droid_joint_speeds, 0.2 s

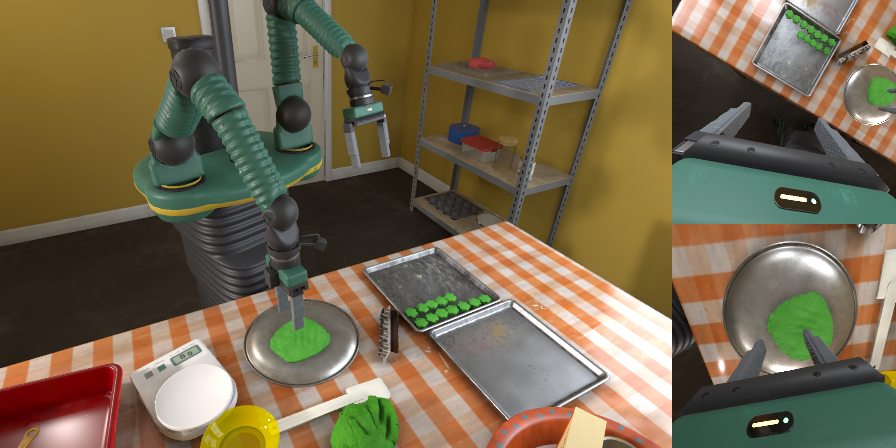R joints 5 42 10 106 -15 30 -65, 504 -177 826, 5 -1 -100, 98 -18 5, 65. L joints -4 -16 -8 135 -1 44 -4, 371 223 1060, 29 0 -96, 0 -100 0, 110. Torso joints 622. Base. Camera 1084 -583 1484, -63 59 -51, 68 73 0

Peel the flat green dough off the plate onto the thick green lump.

[-0.06, 0.19, -0.06, -0.01, -0.05, -0.19, 0.06, 0.41, 0.00, -0.02, 0.00, 0.01, 0.00, 0.00, 0.00, 0.00, 0.000, 0.000, 0.000, 0.00]
